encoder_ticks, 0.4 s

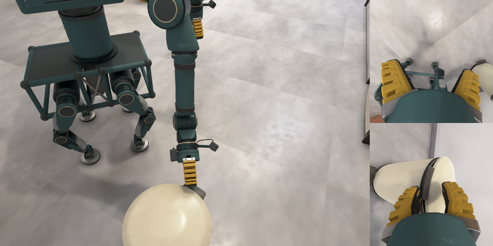R joints 47 107 -35 53 72 -43 -86, 243 -656 381, -19 -85 -50, -14 -48 87, 42. L joints -33 87 -16 92 -5 12 35, 461 -59 550, 0 0 -100, 0 -100 0, 87. Torso joints 22. Camera 109 -1012 1055, 21 65 -73, 95 -31 0
2584,3269,1647,2655,2863,1556,1067,42,1677,3035,1862,3097,1996,2180,2443,87,22

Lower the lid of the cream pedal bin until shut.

2610,3304,1649,2584,2881,1558,1005,40,1677,3035,1862,3097,1996,2180,2443,87,22
